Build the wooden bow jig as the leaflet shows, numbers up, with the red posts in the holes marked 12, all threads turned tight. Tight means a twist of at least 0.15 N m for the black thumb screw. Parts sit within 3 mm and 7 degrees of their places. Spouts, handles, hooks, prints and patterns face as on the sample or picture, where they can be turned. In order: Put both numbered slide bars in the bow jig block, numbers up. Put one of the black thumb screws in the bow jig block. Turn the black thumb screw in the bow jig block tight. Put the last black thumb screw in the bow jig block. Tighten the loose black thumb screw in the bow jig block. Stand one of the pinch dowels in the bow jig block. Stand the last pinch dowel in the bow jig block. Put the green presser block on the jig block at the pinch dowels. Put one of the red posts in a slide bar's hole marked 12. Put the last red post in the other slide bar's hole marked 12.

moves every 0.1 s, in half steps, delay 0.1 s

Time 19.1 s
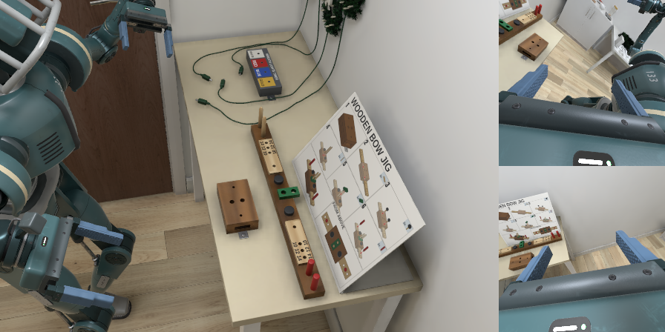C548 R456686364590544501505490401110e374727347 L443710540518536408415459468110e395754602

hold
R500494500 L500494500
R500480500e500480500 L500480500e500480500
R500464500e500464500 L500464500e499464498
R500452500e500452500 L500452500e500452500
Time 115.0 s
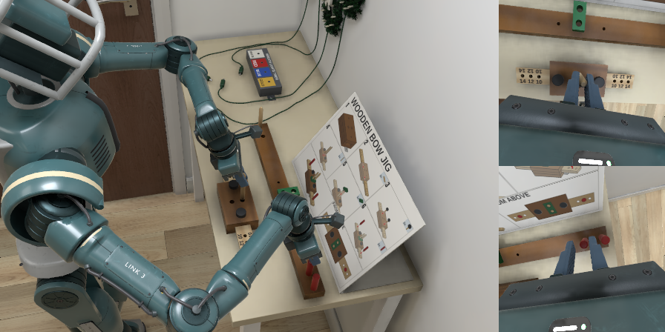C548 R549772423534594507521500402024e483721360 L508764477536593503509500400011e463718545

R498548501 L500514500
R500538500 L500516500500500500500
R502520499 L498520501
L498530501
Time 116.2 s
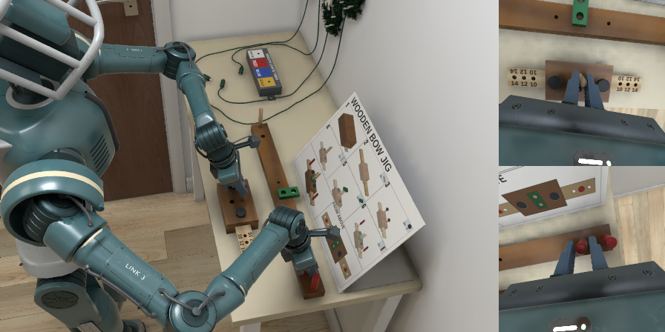C548 R548782423534594507521500402024e482724361 L508771477537593504510501400011e462722544

hold
hold
R504502500
hold
R504502500
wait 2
L500526500
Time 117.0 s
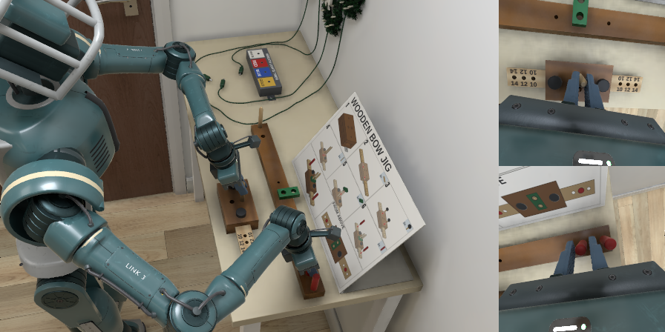C548 R549782423534594507521500402024e483724361 L508771477537593504510501400011e462722544

L500530500
L498530501
hold
L498528501
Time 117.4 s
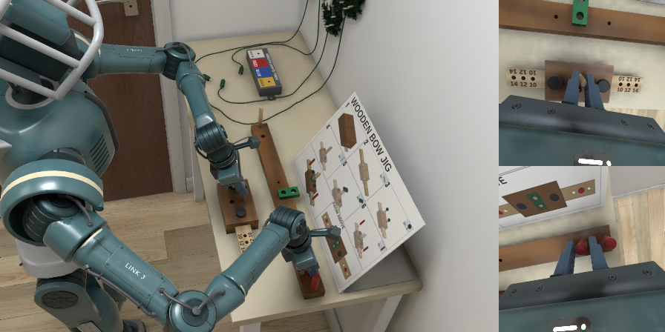C548 R548782423534594507521500402024e483724361 L508772477537593504510501400011e462722544

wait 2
L498532501
L498534501
hold
L498534501
hold
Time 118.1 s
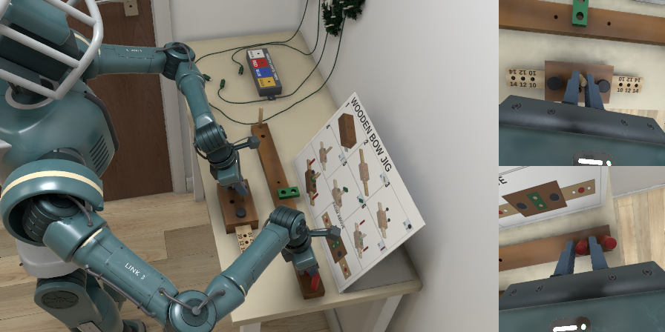C548 R548782423534594507521500402024e483724361 L508772477538593504510501400011e462722544

hold
L498536501
L498540501
hold
hold
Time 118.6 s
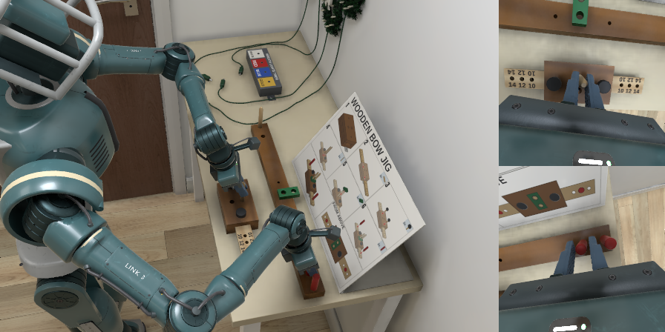C548 R548782423534594507521500402024e483724361 L509773477538593504510500400011e461723544

hold
L498536501
L498538501
L497538499
hold
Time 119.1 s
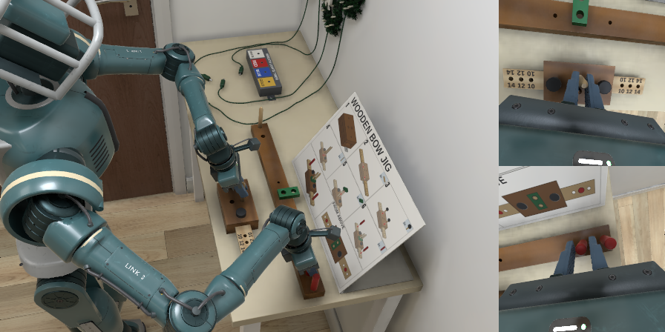C548 R548781423534594507521500402024e483724361 L509774477538593504510500400011e461723544

hold
hold
L496536500
L496540500
hold
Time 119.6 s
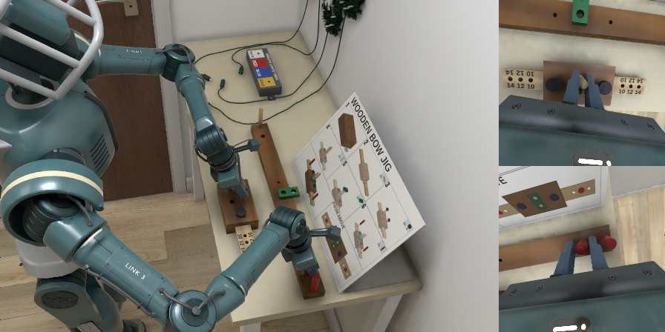C548 R548781423534594507521500402024e483724361 L509775477538593504510500400012e461723544

hold
L496532500
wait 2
L496536500
L496538500
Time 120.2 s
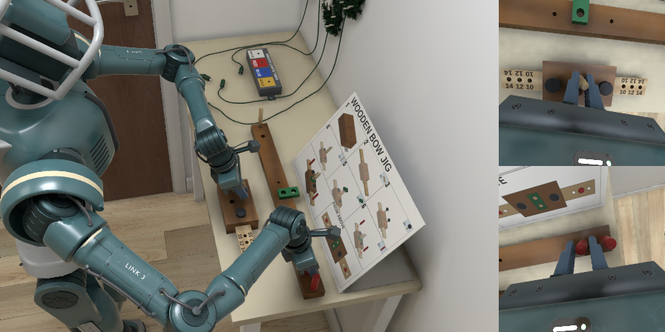C548 R548781423534594507521500402024e483724361 L509776477538593504510501400011e461724544

hold
L496534500
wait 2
L496536500
L496540500
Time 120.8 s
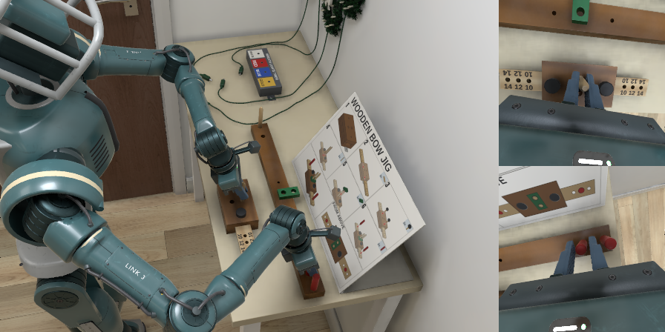C548 R548781423534594507521500402024e483724361 L509776477538593504510500400011e461724544

hold
hold
hold
L496526500
R503502501502502499475 L496518500
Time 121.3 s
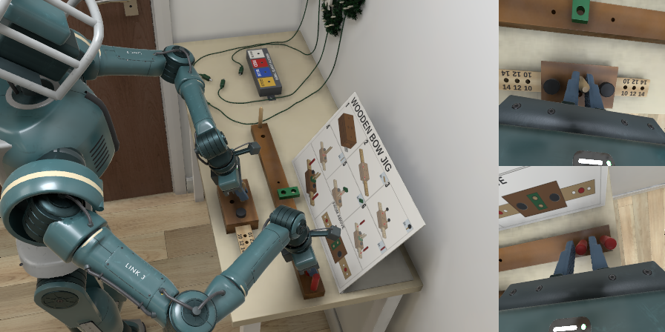C548 R548782423534594507521500402024e483724361 L509777477538593504510500400011e461724544

L496512500
R500502500500500500500 L496506500
L496504500
hold
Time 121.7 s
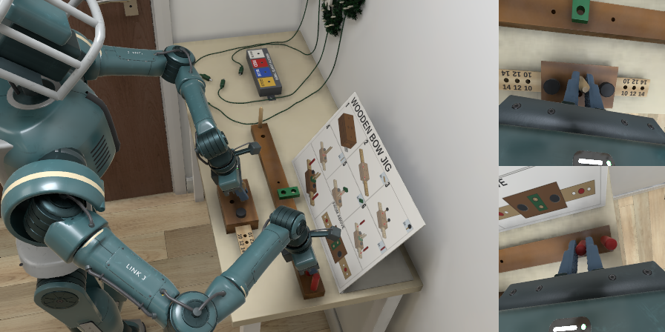C548 R549782423534594507521500402015e482724361 L509777477537593504510500400011e461724544

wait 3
R500500500
R500492500
R500478500 L496504500499500503511
R500462500
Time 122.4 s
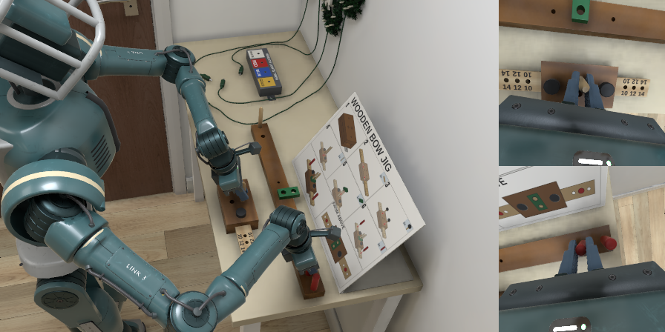C548 R549780423534594507521500402015e483723361 L509777477537593504510500400011e461724544

R500454500
R500460500
R500472500
R500486500
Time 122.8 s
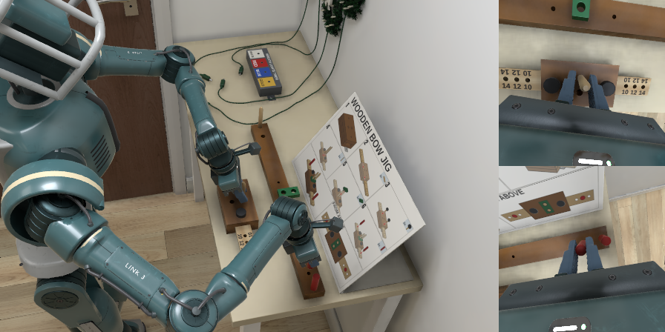C548 R548772423534594507521500402015e483720360 L508778477536593503510500400022e461725544

L500496500
R500500500 L500484500
L501466502e508476503
L501444502
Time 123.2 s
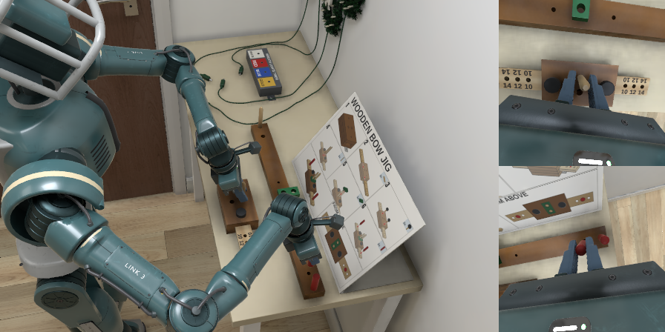C548 R549771423534594507521500402015e483720360 L508775477536593503510500400022e461722545

L503426507500500500504
L515422533501498502500
L526430563501496502500
L535440587500494500500
